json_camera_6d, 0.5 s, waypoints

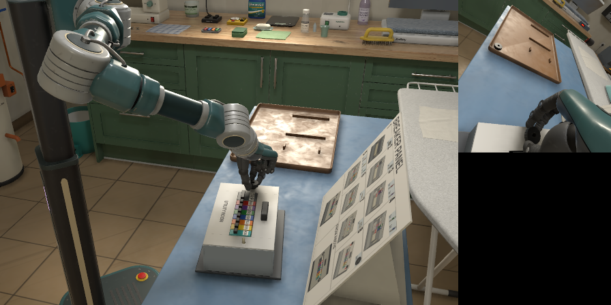R 54 70 1111, 1 87 49, 55 -41 72, 17, tips 14 31 123, 24 62 125, 6 65 125, -10 43 56, -22 42 51. Base. Camera 695, -1 -88 -48
{"arm": {"position": [0.054, 0.070, 1.111], "rotation": [-0.833, -0.268, 0.484, 0.553, -0.413, 0.723], "gripper": 0.017, "thumb": [0.014, 0.031, 0.123], "index": [0.024, 0.062, 0.125], "middle": [0.006, 0.065, 0.125], "ring": [-0.010, 0.043, 0.056], "little": [-0.022, 0.042, 0.051]}, "base": [0.000, 0.000, 0.000]}

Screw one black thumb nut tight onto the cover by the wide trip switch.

{"arm": {"position": [0.054, 0.071, 1.110], "rotation": [-0.782, -0.298, 0.547, 0.623, -0.389, 0.679], "gripper": 0.001, "thumb": [0.017, 0.052, 0.116], "index": [0.022, 0.052, 0.122], "middle": [0.005, 0.052, 0.120], "ring": [-0.010, 0.042, 0.056], "little": [-0.021, 0.041, 0.051]}, "base": [0.000, 0.000, 0.000]}
